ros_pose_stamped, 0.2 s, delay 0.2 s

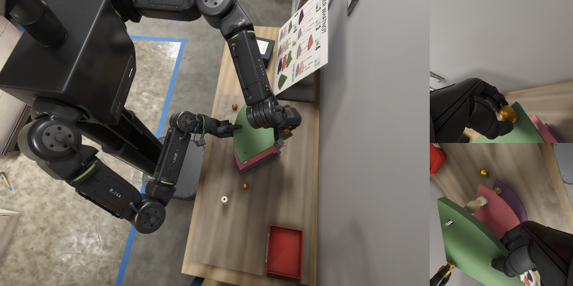R 464 -3 234, 95 31 2, 2 1 -100, 7, tips 12 30 104, 20 49 105, 5 49 105, -9 36 47, -18 35 42. L 615 2 267, 1 0 -100, -82 -57 -1, 19, tips 11 -21 104, 20 -54 105, 5 -52 104, -8 -34 48, -18 -34 43. Base. Camera 491 -308 941, -14 32 -94, 98 17 -8
right_pose: {position: {x: 0.4637, y: -0.0026, z: 0.2337}, orientation: {x: -0.564, y: 0.413, z: -0.420, w: 0.579}}
right_gripper: {position: 0.0068}
right_thumb: {thumb_x: 0.0123, thumb_y: 0.0296, thumb_z: 0.1042}
right_index: {index_x: 0.0197, index_y: 0.0490, index_z: 0.1049}
right_middle: {middle_x: 0.0049, middle_y: 0.0491, middle_z: 0.1048}
right_ring: {ring_x: -0.0085, ring_y: 0.0357, ring_z: 0.0468}
right_little: {little_x: -0.0182, little_y: 0.0347, little_z: 0.0425}
left_pose: {position: {x: 0.6145, y: 0.0015, z: 0.2675}, orientation: {x: -0.887, y: 0.463, z: -0.002, w: 0.002}}
left_gripper: {position: 0.0191}
left_thumb: {thumb_x: 0.0111, thumb_y: -0.0215, thumb_z: 0.1044}
left_index: {index_x: 0.0195, index_y: -0.0544, index_z: 0.1048}
left_middle: {middle_x: 0.0053, middle_y: -0.0521, middle_z: 0.1044}
left_ring: {ring_x: -0.0080, ring_y: -0.0343, ring_z: 0.0483}
left_little: {little_x: -0.0179, little_y: -0.0344, little_z: 0.0434}
base: {forward: 0.0000, left: 0.0000, turn_left: 0.000}

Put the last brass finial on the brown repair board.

right_pose: {position: {x: 0.4628, y: -0.0026, z: 0.2335}, orientation: {x: -0.565, y: 0.413, z: -0.419, w: 0.579}}
right_gripper: {position: 0.0000}
right_thumb: {thumb_x: 0.0137, thumb_y: 0.0486, thumb_z: 0.0964}
right_index: {index_x: 0.0177, index_y: 0.0390, index_z: 0.1009}
right_middle: {middle_x: 0.0044, middle_y: 0.0400, middle_z: 0.1007}
right_ring: {ring_x: -0.0086, ring_y: 0.0359, ring_z: 0.0465}
right_little: {little_x: -0.0178, little_y: 0.0347, little_z: 0.0425}
left_pose: {position: {x: 0.6151, y: 0.0007, z: 0.2705}, orientation: {x: -0.888, y: 0.461, z: 0.001, w: 0.002}}
left_gripper: {position: 0.0037}
left_thumb: {thumb_x: 0.0157, thumb_y: -0.0345, thumb_z: 0.1014}
left_index: {index_x: 0.0189, index_y: -0.0502, index_z: 0.1039}
left_middle: {middle_x: 0.0053, middle_y: -0.0498, middle_z: 0.1034}
left_ring: {ring_x: -0.0080, ring_y: -0.0353, ring_z: 0.0474}
left_little: {little_x: -0.0176, little_y: -0.0345, little_z: 0.0433}
base: {forward: 0.0000, left: -0.0001, turn_left: 0.000}
